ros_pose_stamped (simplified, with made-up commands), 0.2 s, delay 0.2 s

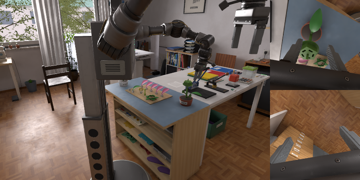R 531 -345 590, 0 0 -100, 0 100 0, 110. L 603 333 258, -13 11 -99, -66 -75 0, 57. Base. Camera 196 -957 681, -6 92 -38, 100 5 -2
right_pose: {position: {x: 0.5314, y: -0.3453, z: 0.5900}, orientation: {x: 0.000, y: -1.000, z: -0.001, w: 0.001}}
right_gripper: {position: 0.1100}
left_pose: {position: {x: 0.6027, y: 0.3331, z: 0.2584}, orientation: {x: -0.932, y: 0.351, z: 0.081, w: 0.030}}
left_gripper: {position: 0.0575}
base: {forward: 0.0000, left: 0.0000, turn_left: 0.000}

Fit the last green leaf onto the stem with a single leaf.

right_pose: {position: {x: 0.5313, y: -0.3446, z: 0.5902}, orientation: {x: 0.000, y: -1.000, z: 0.000, w: 0.000}}
left_pose: {position: {x: 0.5212, y: 0.3894, z: 0.2600}, orientation: {x: -0.967, y: 0.238, z: 0.091, w: 0.019}}
base: {forward: 0.0000, left: 0.0000, turn_left: 0.001}
